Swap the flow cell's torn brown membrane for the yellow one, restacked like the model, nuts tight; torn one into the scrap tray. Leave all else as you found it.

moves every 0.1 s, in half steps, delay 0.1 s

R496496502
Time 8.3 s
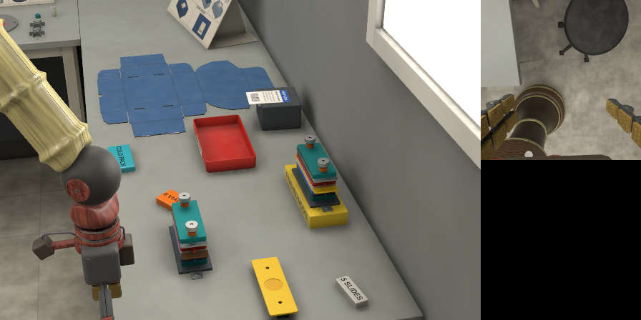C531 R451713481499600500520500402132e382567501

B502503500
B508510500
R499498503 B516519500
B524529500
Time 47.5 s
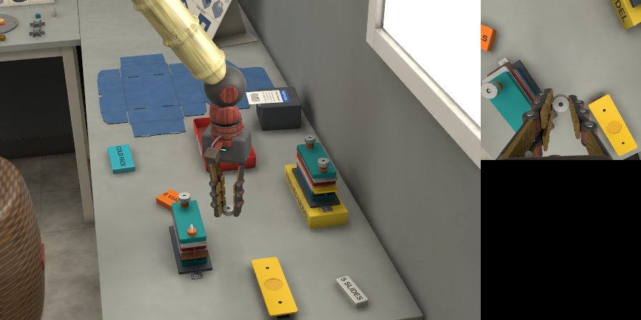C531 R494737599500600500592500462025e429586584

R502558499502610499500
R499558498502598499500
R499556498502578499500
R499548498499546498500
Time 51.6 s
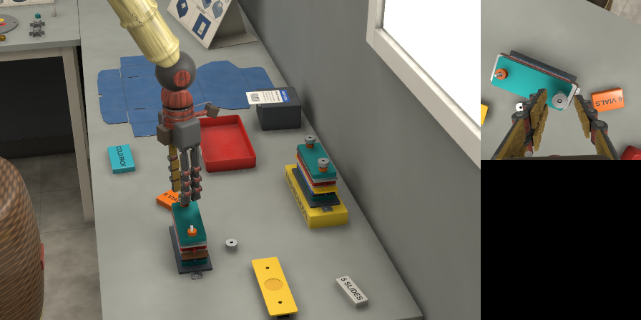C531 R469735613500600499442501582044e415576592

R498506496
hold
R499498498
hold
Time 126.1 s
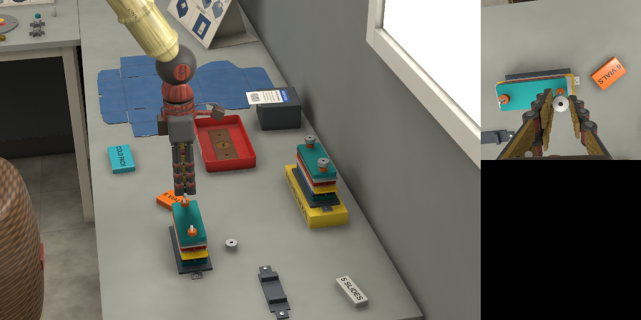C531 R469731613500600500485500599024e412576590

R499502498
R498498496500500500500
hold
hold
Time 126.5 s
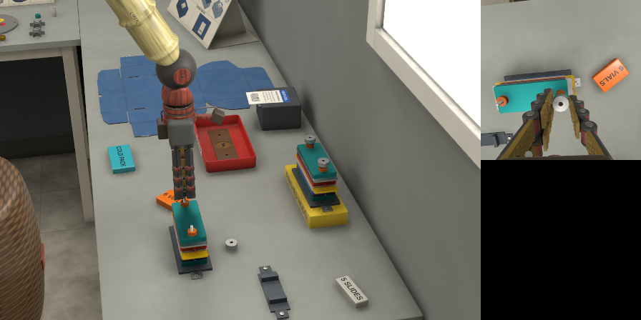C531 R469732613500600500485500599024e413576590

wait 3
R499500498
R497502499
R497506499
R499506498
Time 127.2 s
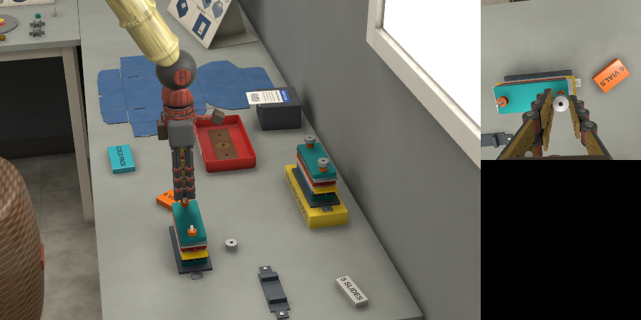C531 R469733613500600500485500599025e413577590

R499506498
R499506498
R499506498
R499504498
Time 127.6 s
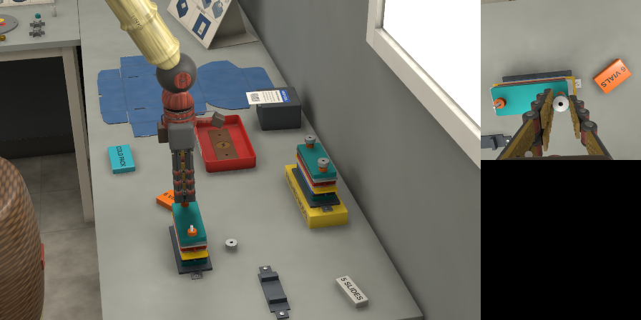C531 R469735613500600500485500599025e414578591

hold
R499496498
hold
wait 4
R499496498500546500500
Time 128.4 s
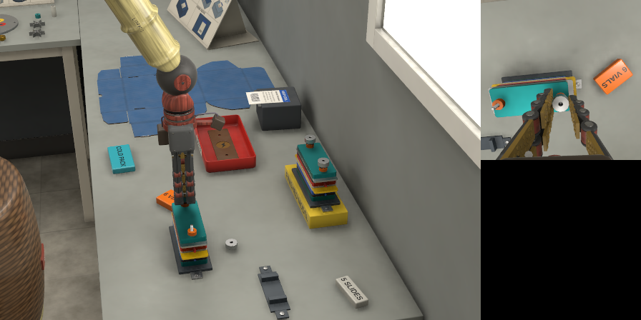C531 R469736613500600500485500599024e415579591

R499498498502592499500
R499498498502618499500
R499498498502620499500
R499498498502620499500
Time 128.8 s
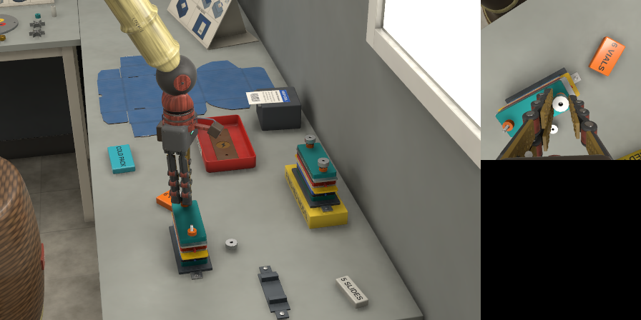C531 R469736613500600500534500594024e415579591

R499500498502620499500
R499500498502620499500
R499500498502620499500
R499498498502620499500
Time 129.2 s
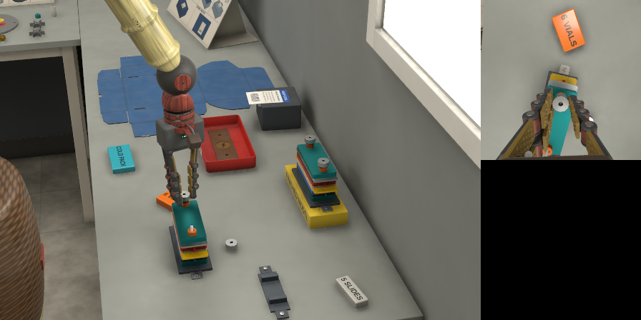C531 R469736613500600499593500538024e415579591

R499498498502620499500
R499498498502620499500
R499498498504620498500
R499498498502620499500
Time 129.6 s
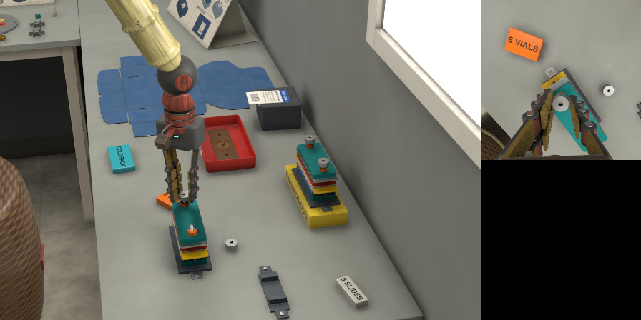C531 R469736613499600499590500457024e415579591

R499500498502620499500
R499498498502620499500
R499498498502620499500
R499498498502620499500
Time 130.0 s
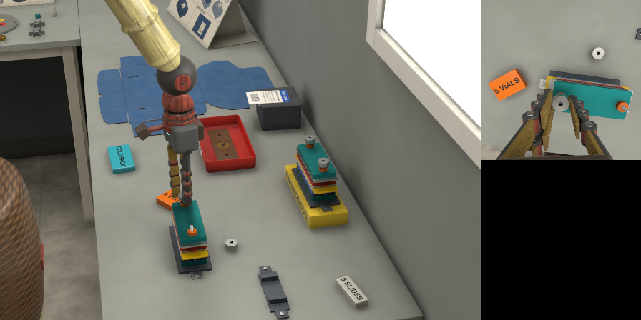C531 R469736613500600500518500402024e415579591

R499498498502620499500
R499498498502620499500
R499498498502620499500
R499498498502620499500
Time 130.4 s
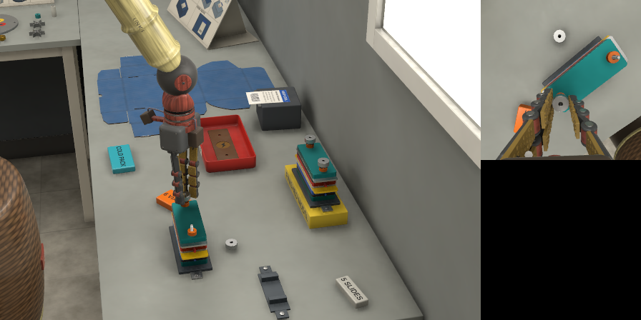C531 R469736613499600499448499414024e415579591

R499498498502620499500
R499498498502620499500
R499498498502620499500
R499498498501620497500
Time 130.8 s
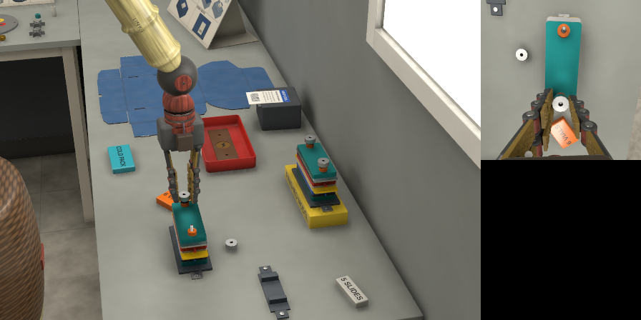C531 R469736613499600500402499481024e415579591

R499500498501620497510
R499498498502620499500
R499498498502614499500
R499498498500574500500
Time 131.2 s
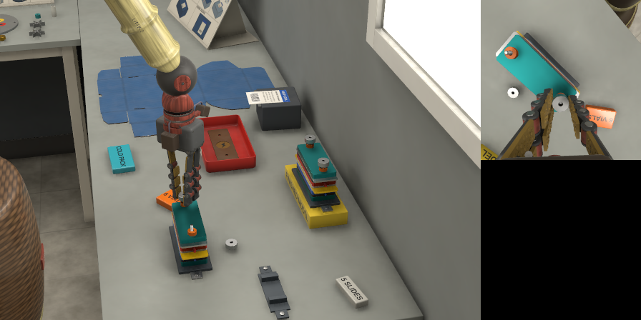C531 R469736613500600500420500560024e415579591

R499498498500530500500
hold
hold
hold
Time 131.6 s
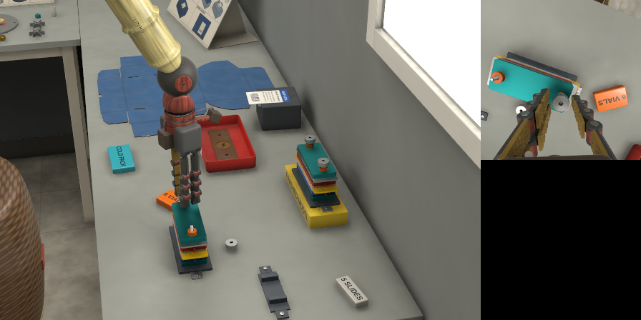C531 R469736613500600500444500583035e415579591

hold
hold
R499498498500454500500
R499498498500408500500
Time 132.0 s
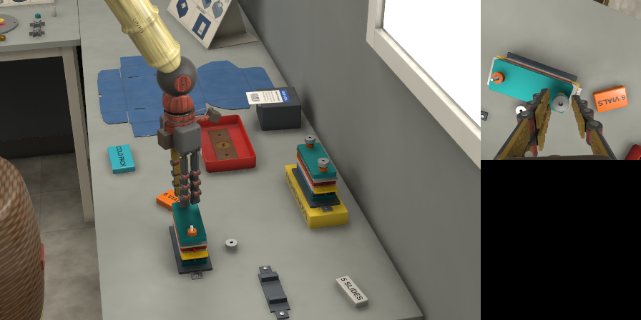C531 R469736613500600500442500582035e415579591

R499496498499382498500
R498496496499380498500
R496496497500380500500
R496498497498380501500
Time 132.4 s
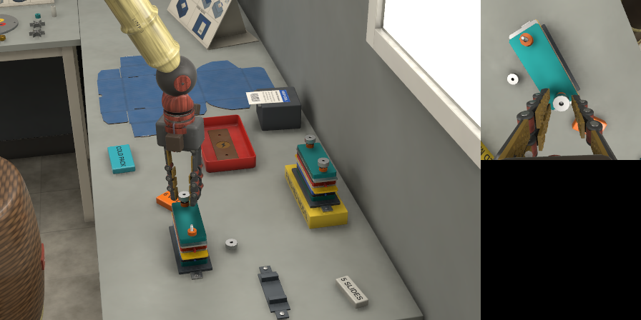C531 R469736613500600500400500505035e415579591

R499496498500380500500
R499496498500380500500
R498496496500380500500
R498498496500380500500
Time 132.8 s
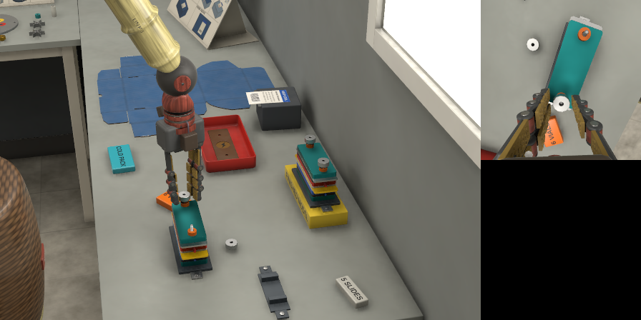C531 R469736613500600500429500429035e415579591

R499498498500382500500
R499496498499382498500
R499496498499380498500
R496496497497380499500
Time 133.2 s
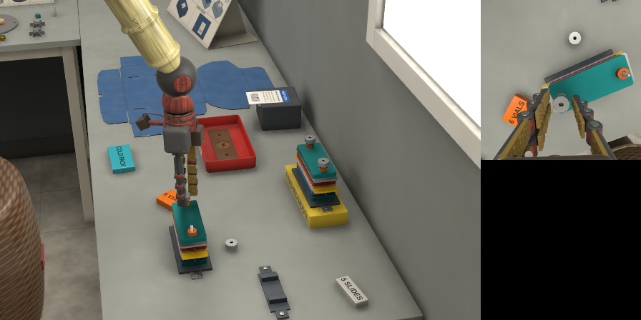C531 R469736613500600500505500400035e415579591

R496498497498380501500
R499498498500380500500
R499498498500380500500
R499496498500380500500
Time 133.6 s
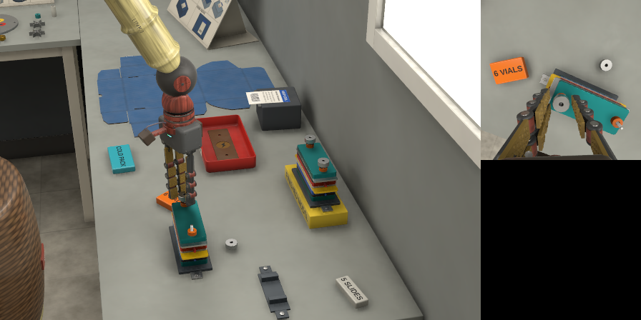C531 R469736613500600500570500429035e415579591

R499496498499380498500
R499496498499380498500
R498496496499380498500
R496496497498380501500
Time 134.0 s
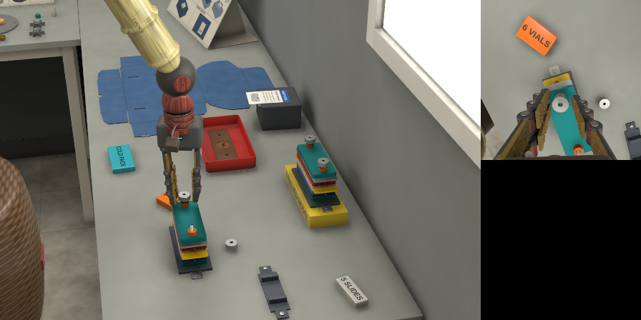C531 R469736613500600500600500504035e415579591

R499498498498380501500
R499498498500380500500
R499496498500380500500
R498496496500380500485
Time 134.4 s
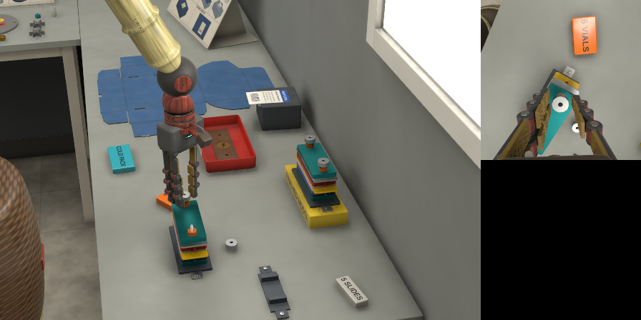C531 R469736613500600500556500583035e415579591

R497496499499380498500
R499496498500388500500
R499496498500428500500
R498498496500478500500
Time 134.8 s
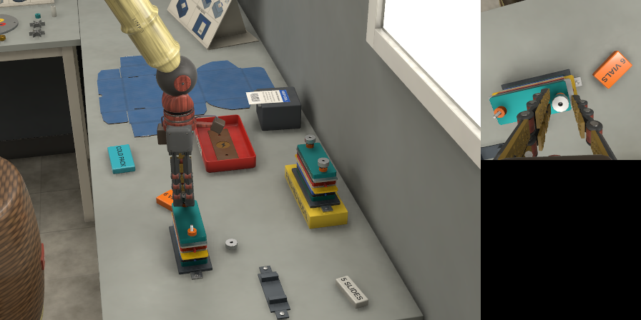C531 R469736613500600500490500600033e415579591

R499498498502540499500
R497498499502588499500
R499498498502616499500
R499496498500620500494
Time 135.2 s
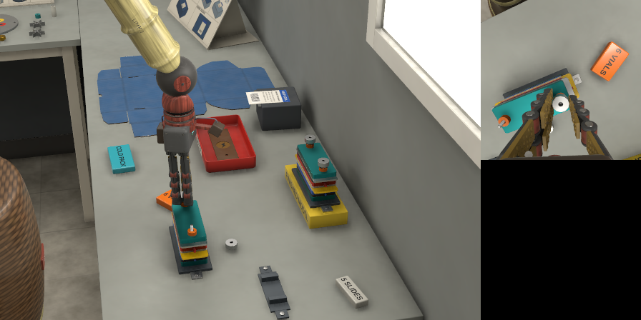C531 R469736613500600500524500597025e415579591

R499496498501620502500
R499496498503620501500
R499498498502620499500
R499498498502620499500
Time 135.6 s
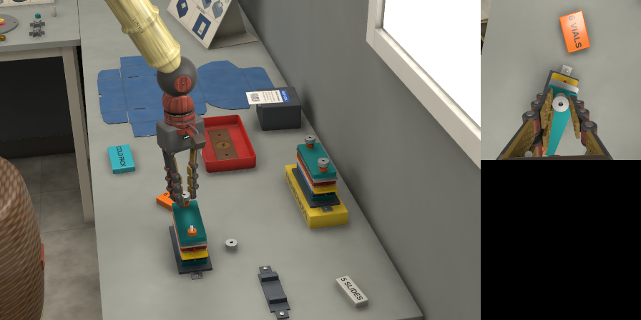C531 R469736613500600500588500547025e415579591

R499496498502620499500
R499496498502620499500
R497496499502620499500
R497496499502620499500
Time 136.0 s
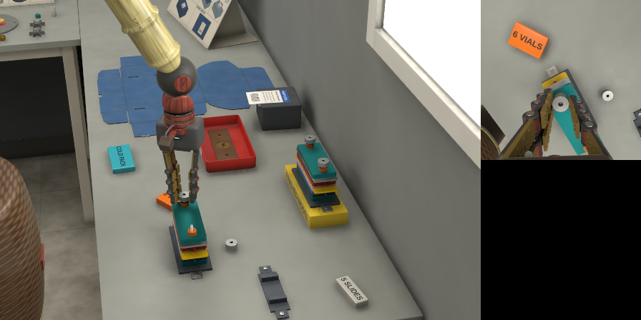C531 R469736613500600500594500466024e415579591

R499498498502620499500
R499498498502620499500
R499496498502620499500
R499496498502620499500
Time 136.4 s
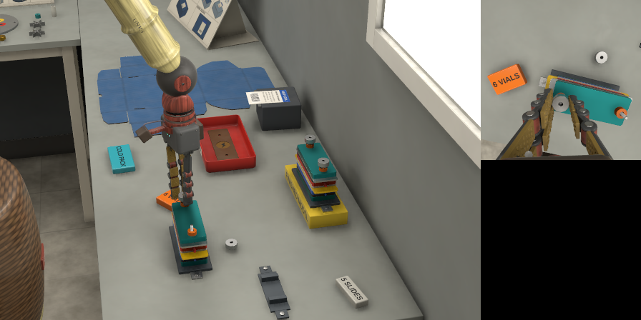C531 R469736613500600499538500408024e415579591

R499496498502620499500
R499496498502620499500
R499496498502620499500
R499496498502620499500
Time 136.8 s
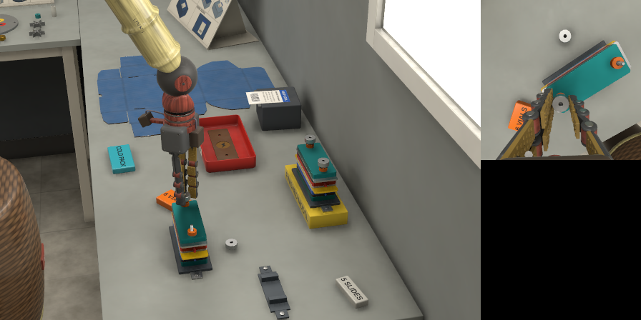C531 R469736613499600499457499410024e415579591

R499496498502620499500
R499496498502620499500
R499496498501620497500
R499496498501620497500
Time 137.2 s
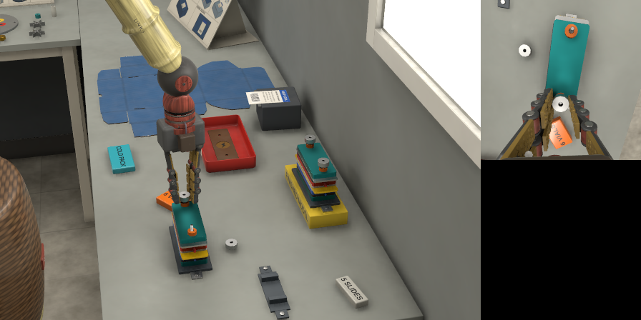C531 R469737613499600499404499471024e416579591

R499496498501620497500
R499496498502620499510
R499496498502620499500
R499496498502614499500
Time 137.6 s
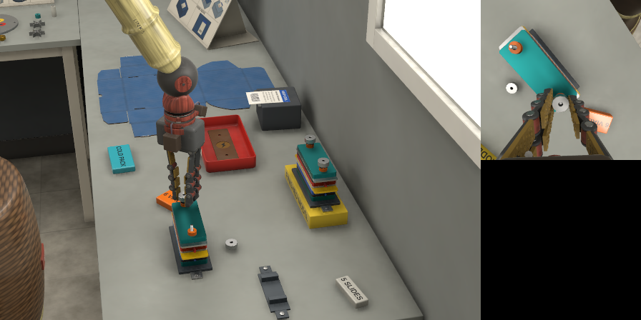C531 R469737613499600500414499551024e415579591

R499496498499574498500
R498498496500530500500
hold
R496498497500500500500
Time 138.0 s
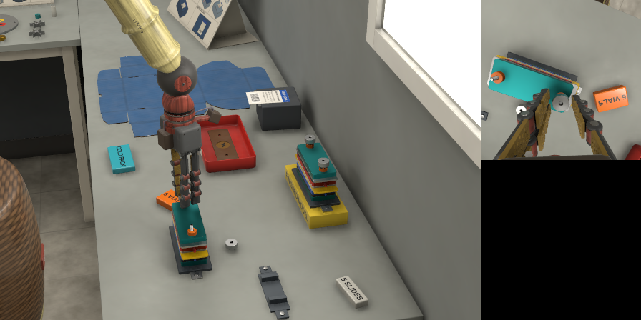C531 R469736613500600500444500583035e415579591

hold
hold
hold
R499496498500454500500
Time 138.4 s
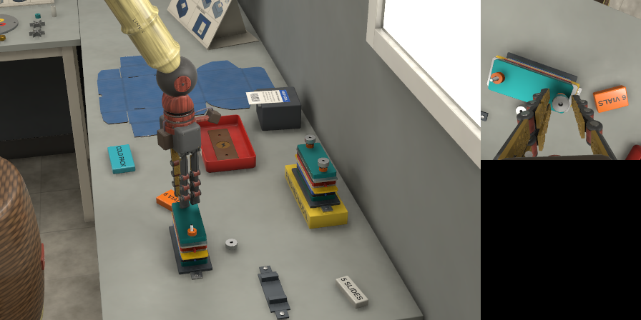C531 R469737613500600500444500583035e415579591

R499496498500408500500
R499496498500382500500
R498498496500380500500
R498498496500380500500
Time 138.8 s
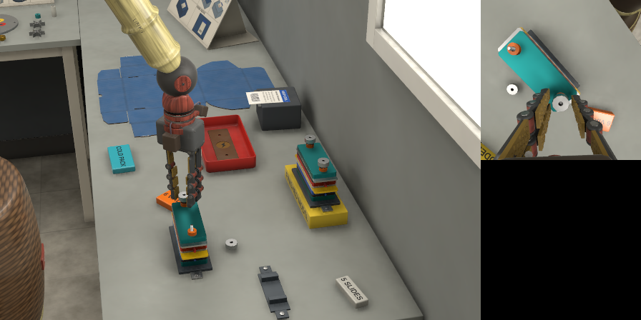C531 R469736613500600500407500536035e415579591

R498498496500380500500
R499496498500380500500
R499496498499380498500
R499496498499380498500
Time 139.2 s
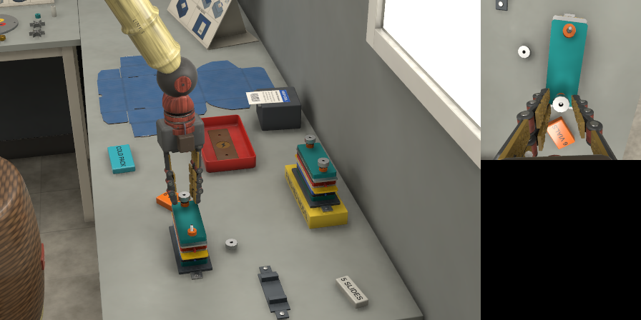C531 R469737613500600500411500455035e415579591

R496496497500380500500
R496496497498380501500
R499498498498380501500
R499498498500380500500
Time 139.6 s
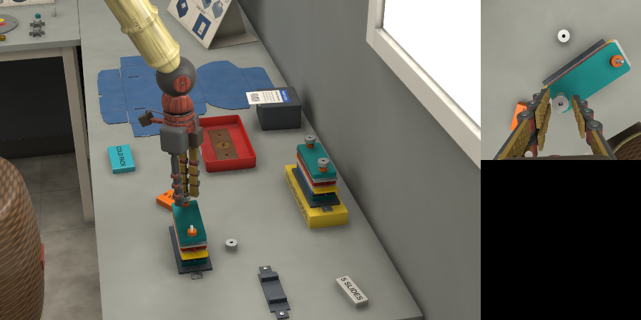C531 R469736613500600500474500403035e415579591

R499498498500380500500
R498496496500380500500
R499496498499380498500
R499496498499382498500
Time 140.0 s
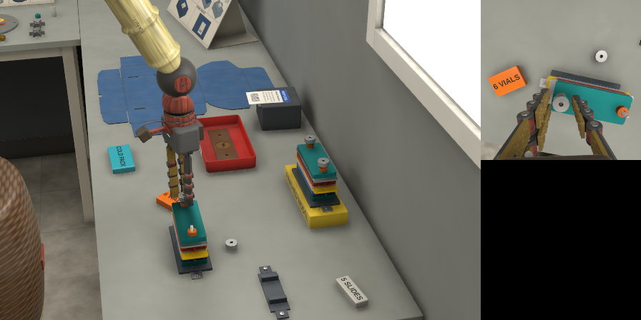C531 R469737613500600500554500416035e415579591

R497496499500380500500
R496496497500380500500
R499498498500380500500
R498498496499380498500
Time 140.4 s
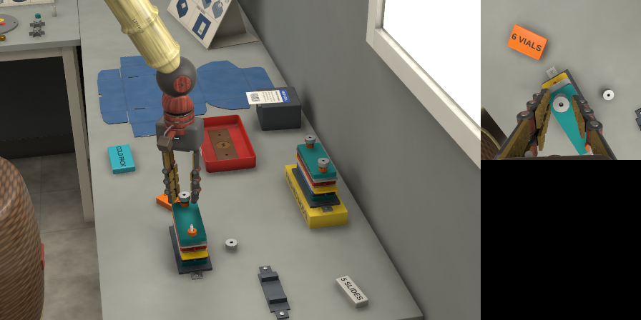C531 R469736613500600500599500483035e415579591

R499498498499380498500
R499496498499380498500
R499496498498380501500
R498496496498380501500
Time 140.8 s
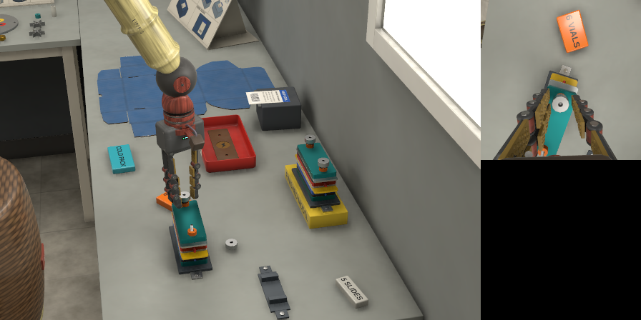C531 R469737613500600500578500562035e415579591

R499496498500382500485
R499496498500382500500
R497496499499388498500
R496498497500426500500
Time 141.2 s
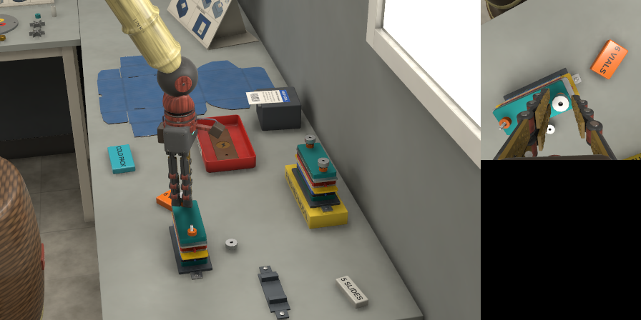C531 R469736613499600500508500600035e415579591

R498498496500476500500
R498498496502540499500
R499496498502590499500
R497496499502616499500
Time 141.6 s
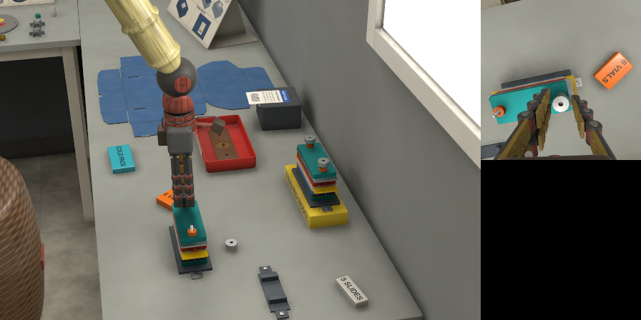C531 R469737613500600500504500600031e415579591

R499496498500620500500
R499496498500618500500
R499496498503620501500
R499496498503620501494
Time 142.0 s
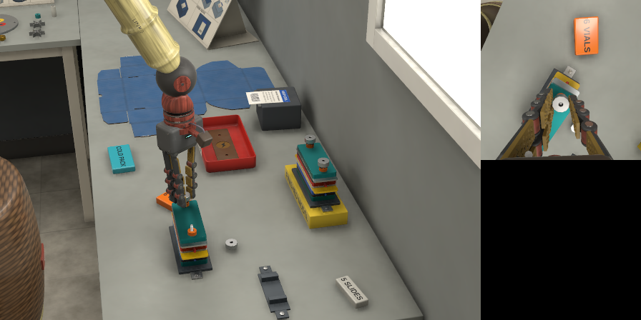C531 R469737613500600500576500564025e415579591

R499496498502620499500
R499496498500620500500
R499496498502620499500
R499496498502620499500
